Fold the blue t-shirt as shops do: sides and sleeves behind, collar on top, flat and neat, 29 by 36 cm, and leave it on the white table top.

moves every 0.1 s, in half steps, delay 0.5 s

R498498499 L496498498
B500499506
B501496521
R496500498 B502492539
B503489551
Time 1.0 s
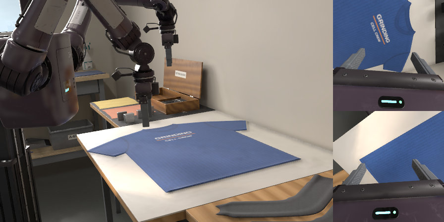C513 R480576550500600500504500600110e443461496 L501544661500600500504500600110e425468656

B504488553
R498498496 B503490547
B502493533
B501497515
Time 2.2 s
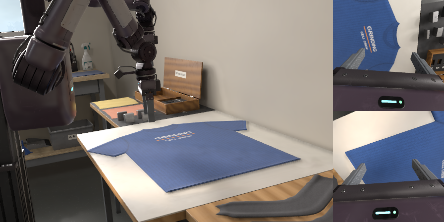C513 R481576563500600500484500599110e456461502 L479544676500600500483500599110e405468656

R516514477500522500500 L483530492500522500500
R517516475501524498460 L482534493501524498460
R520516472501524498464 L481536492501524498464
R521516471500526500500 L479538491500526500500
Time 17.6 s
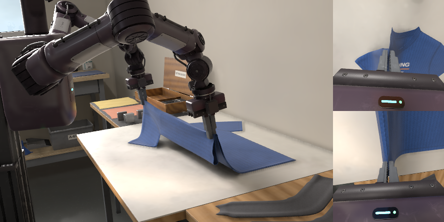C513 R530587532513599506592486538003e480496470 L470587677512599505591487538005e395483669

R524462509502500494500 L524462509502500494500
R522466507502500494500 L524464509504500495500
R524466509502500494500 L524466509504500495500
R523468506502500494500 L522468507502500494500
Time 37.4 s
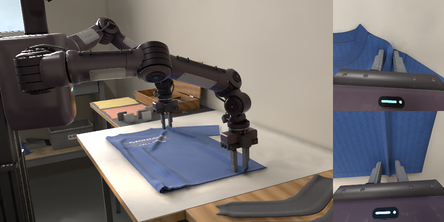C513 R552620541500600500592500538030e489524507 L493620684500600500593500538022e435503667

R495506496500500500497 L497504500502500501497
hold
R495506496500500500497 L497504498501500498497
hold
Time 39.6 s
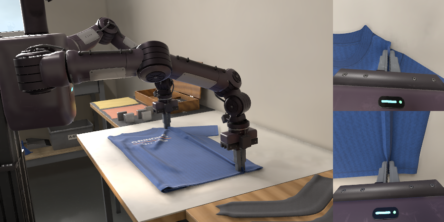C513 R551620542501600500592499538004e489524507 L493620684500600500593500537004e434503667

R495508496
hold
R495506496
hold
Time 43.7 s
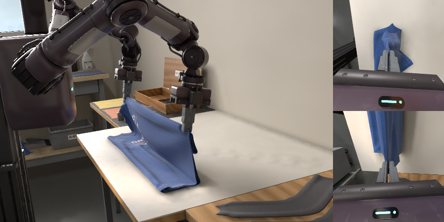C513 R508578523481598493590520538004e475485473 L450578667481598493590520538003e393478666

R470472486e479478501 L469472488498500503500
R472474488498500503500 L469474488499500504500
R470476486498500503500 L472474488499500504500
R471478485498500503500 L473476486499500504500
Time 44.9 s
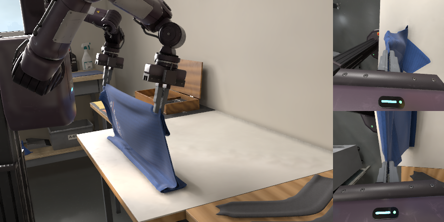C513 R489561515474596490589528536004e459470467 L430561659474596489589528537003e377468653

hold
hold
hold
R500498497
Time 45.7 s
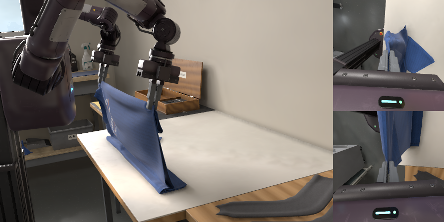C513 R485558513473596489588529536004e457469465 L427558657473596489588529537003e374467650

R497500498
hold
hold
hold
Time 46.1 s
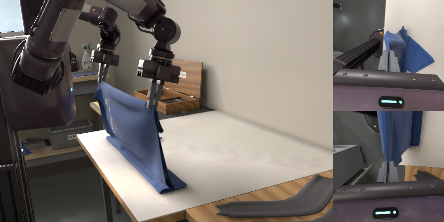C513 R485558513473596489588529536004e457469465 L426558657473596489588529537003e374467650

hold
hold
hold
hold
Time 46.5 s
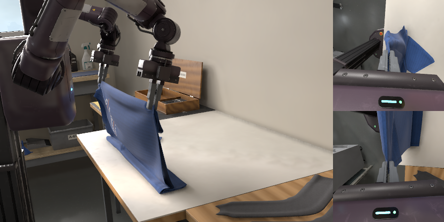C513 R485558513473596489588529536004e457469465 L426558657473596489588529537003e374467650

R501508498 L500508500
R506520502 L504518501
R510524503 L508524503
R510524503 L511524506
R510524503 L512524504
R512524504 L512522504502502501500
R515522504 L513522506
R516522505 L516522505500500500500
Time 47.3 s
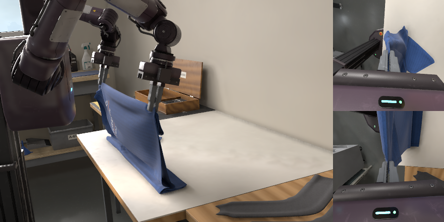C513 R486560514473596489588530536004e458470465 L427560657473596489588529537003e375468652

R518520507 L518520507
R518518507 L519516508
R521514506 L521512506
R525510507 L522510507
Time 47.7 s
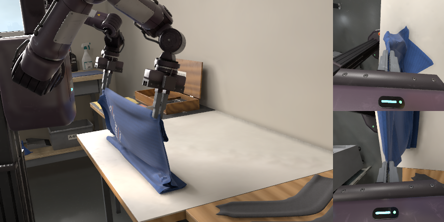C513 R489566515473596489588530536004e462472467 L430565659472595489588530537003e379470656

R528508510 L525508510
R531506512 L531506512
R533506513 L536504513
R536506513 L536504513
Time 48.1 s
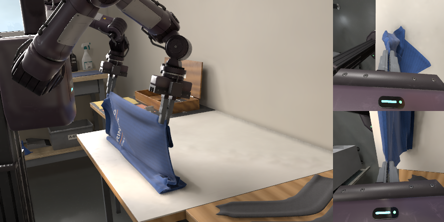C513 R493570517472596489588530536004e466475470 L434570660472595489588530536003e385472659

R534508512 L531506512
R530510511 L530508511
R527514508 L527514511
R525520507 L524520509
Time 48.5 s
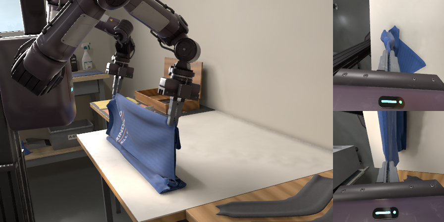C513 R500573520472596489588530536004e469476476 L441572663472595489588530537003e392473661

R522526507498500499500 L522526507
R521532506 L522530507501500498500
R518536507501500498500e523534516 L519534508
R518538507e526538513 L518536507
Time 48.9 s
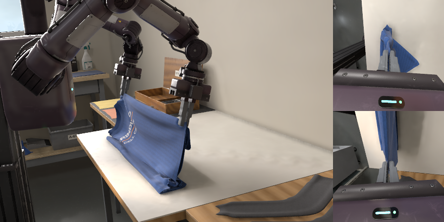C513 R507574522472595489588530536004e473478483 L448574666472595489588530536003e400473662

R519540505 L518538507501500498500
R518542507500500497500 L518540507
R518542507e519538521 L518542507500500497500
R518540507e521544519 L518540507
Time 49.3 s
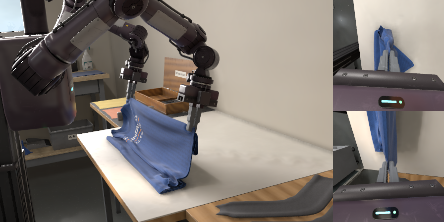C513 R513579525473595488588530536004e477482488 L454579668472595489588530537003e407476663

R519538505e518542522 L518536507501500498500
R521534506501498498500 L521532506
R522530507 L522528507
R522524507501500498500 L522524507501502498500
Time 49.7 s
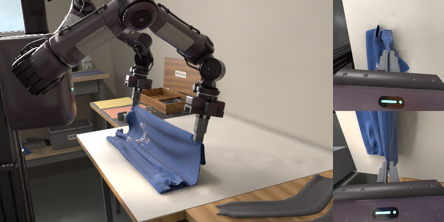C513 R518590527474596489589529536004e481489491 L459589670473596489588529537003e414481665

R524518509 L525518510502502497500
R528514510502500497500 L527512511502500497500
R531512512501500496500 L531508512501500496500
R531510512501500496500 L534508512501500496500
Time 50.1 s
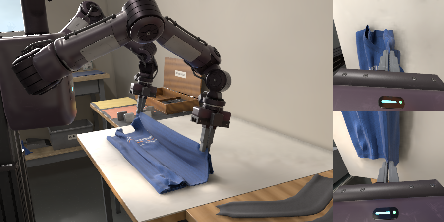C513 R523598529474596489589528537004e485497495 L464598672474596489589528537003e420486666

R531508512 L531508512
R530508511502500497500 L530508511502500497500
R525512510501500496500 L525510510504500495500
R521516506501500496500 L521514509502500494500
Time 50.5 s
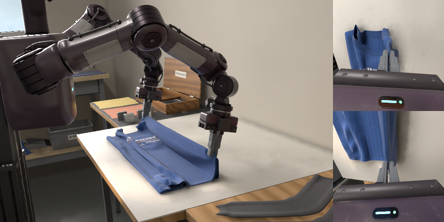C513 R528603531475596490589527537004e486502500 L469603675475596490589527536003e426489665

R516520505502500494500 L519518508
R515522504 L516522505501500496500
R515524504502500497500 L515522504504500495500
R513522503502500494500 L515522504504500495500
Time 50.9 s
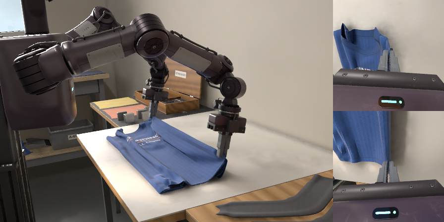C513 R536605535478597491590524537004e487507508 L477605678477597491590524537003e432492664

R510522503 L512520504501500496500
R509520502501500496500 L510518503501500496500
R506520502502500494500 L509518505504500495500
R506516499 L508516503504500495500
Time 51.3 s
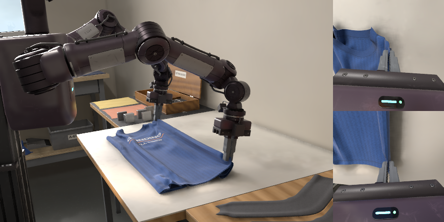C513 R541609536481598492591521537004e487513512 L482609680480598492590522537003e435495664

R502510497 L504508498
hold
hold
hold
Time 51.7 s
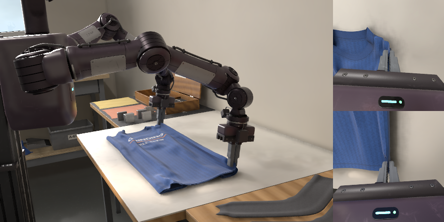C513 R545615538484598493591518537004e487519514 L485615681483598493591518537003e437499664

hold
hold
R494498495
hold
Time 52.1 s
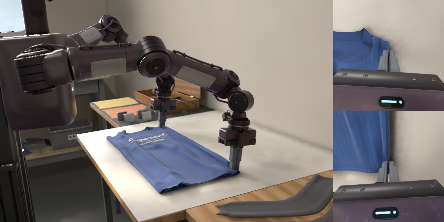C513 R546618538485599494591516537004e487521515 L487618682485599495591516537003e438501664

hold
R495500496
hold
R495500496501500498500 L498498499
R500498497502500497500 L501498498500500497500
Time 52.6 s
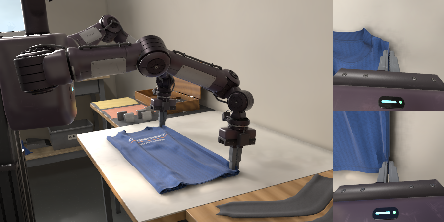C513 R546618538486599494591516537004e487521515 L487618682485599495591516537003e438501664

R501498498504498495500 L504498501501500496500
R503498500502498494500 L508496503502500494500
R506498499502500494500 L510496503503500492500
R507498501502500494500 L509496502503500492500
R504498501502500494500 L507498501
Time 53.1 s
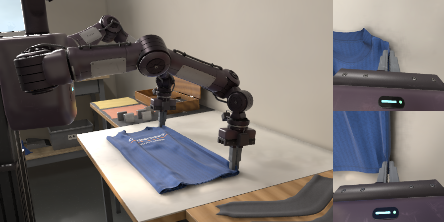C513 R546618538486599494592515537004e487520514 L487618682486599494591515537003e438501664

R501498498 L503498500502498497500
R500498497501500498500
hold
L498496499
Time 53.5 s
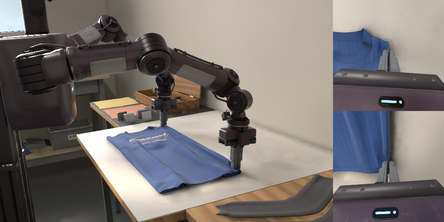C513 R547618539490599496592511538004e488519512 L489617683490599496592511538003e437501665

hold
hold
hold
R495500496501500498540 L498498499500500500540
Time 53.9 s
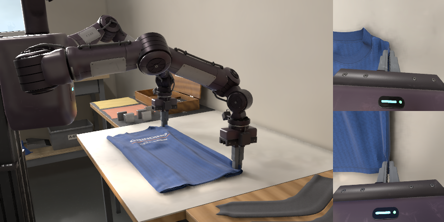C513 R548617539492600497592509538004e488519511 L490618683492600497592509538003e436501665

R495500496501500498540 L498498499500500500540
R495498496500500500540 L497498498500502500540
R498498496500500500540 L497498498500502500540
R497498498500500500534 L498498499500500500540
L498496499500500500535
L498496496
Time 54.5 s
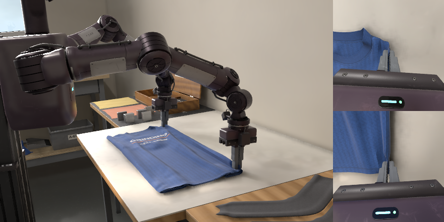C513 R548618540492600497592508538004e488519510 L490617683492600497592509539003e436501665

hold
hold
hold
hold
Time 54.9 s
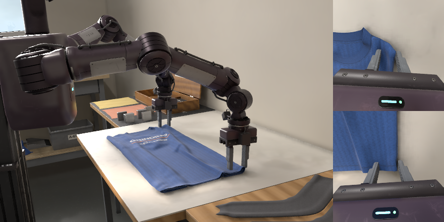C513 R548617539492600497592509538048e488519510 L490618683492600496592509538041e436501665

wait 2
R497486498 L498484499501500498500
R500468497501500498500 L502468501
R501456498502500497500 L503456502501500496500
R501456498501500496500 L503454500
R498466499500504497500 L501462498
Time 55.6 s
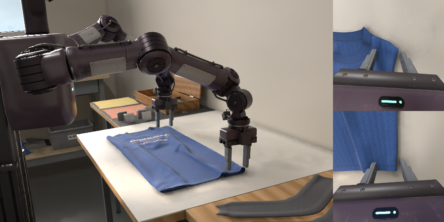C513 R548617539492600497592509538055e488519510 L490617683492600496592509538055e436501665

R498480499501510498500 L501474498501502498500
R500490497501516498500e502512501 L500482500
R498494496500522500500e502522507 L498482499501504498500
R495494496500526500500 L497482498
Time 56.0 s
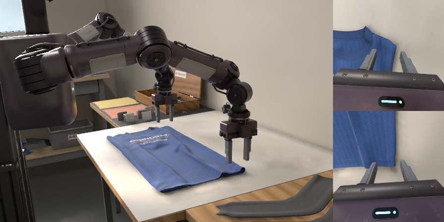C513 R549612540493600498592507538055e488514509 L491612684493600497592507538055e434497665

R494494498498526499500 L497484498500504500500
R492494497498526499500 L497484498500504500500
R494496498500526500500 L500482497501504498500
R495496496500528500500 L498482496501504498500
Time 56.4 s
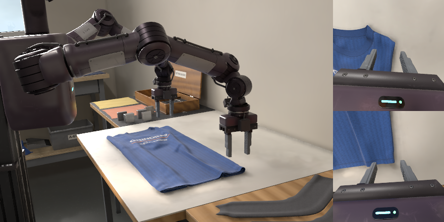C513 R550606540495600498595505530055e488512507 L491605684495600497593506537055e432494665

R494494498500530497500 L498482496500504500500
R492494497500530497500 L497484498500506500500
R492494497500530500500 L497484498
R491494495500530500500 L498484496501504498500
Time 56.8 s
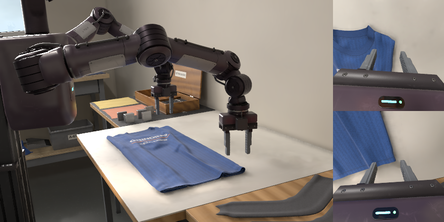C513 R549606540495600499599505510055e488513506 L491602684495600498594505534055e431492665

R491494495498532499500 L498484496501506498500
R491496495498532499500 L498484496500506500500
R490496497500532500500 L498484496498504499500
R488496496501532498500 L497486495500504497500
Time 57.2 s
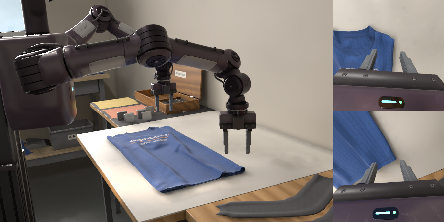C513 R549605540496600499599504487055e489513504 L491599684496600498595505530055e430490664

R488496496501532498500 L497488495501506498500
R488496496500532500500 L497488495500506500500
R488498496498532499500 L497488495500504500500
R487498494498532499500e499498494 L495490496501504498500e502504501
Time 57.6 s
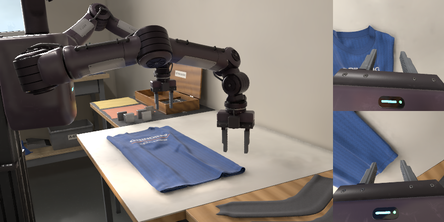C513 R548604540496600500593503464055e489514502 L491596683496600498596504526055e429488664

R485496493500532500500e499494492 L494490495501506498500e499506504
R484494495500532500500e499492492 L495490493500506500500e500504503
R484496495500532500500e499496492 L496490492500504500500
R485498493498532499500e499500489 L496492492501504498500
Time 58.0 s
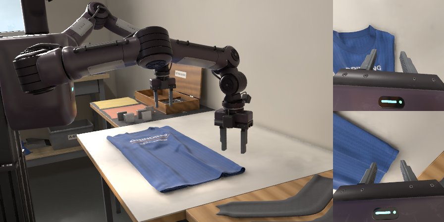C513 R546603540497600500581503442055e489514498 L491594683497600498597503522055e427487663

R484498495498530499500e499500489 L495492493501506498500
R482498493500530500500e499496492 L492492494
R482498493500530500500e497492490 L493492492500504500500
R482498493498528499500 L493494492500506500500
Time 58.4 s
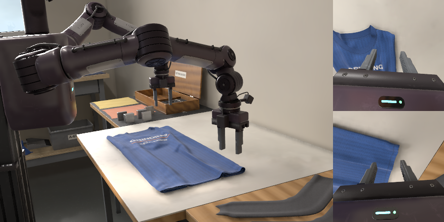C513 R543602539498600500564502423055e489512494 L491592682498600499598503519055e425486664

R482498493498528499500 L495494491
R481498492501528498500 L495494491501504498500
R479498491501526498500 L493496492500504497500
R479498491500524500500e498492493 L493496492500504497500
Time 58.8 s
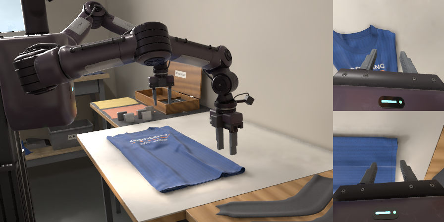C513 R540602538498600500544501410055e489511490 L490591681498600499599502515055e424486665

R481498492500524500500e498490499 L493496492500504500500
R482498493500524500500 L493496492500504500500
R482500493500522500500 L493498492
R481500492500520500500 L493498492501504498500
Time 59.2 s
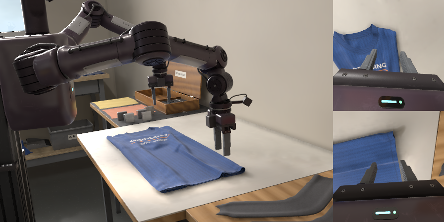C513 R537602537499600500524500403055e488511486 L489590679499600499599501512055e423485664

R481500492500520500500 L492498491
R481498492498520499500 L491496493500502500500
R482498493498518499500e498494496 L492496494500502500500
R488500496500510500500e499492502
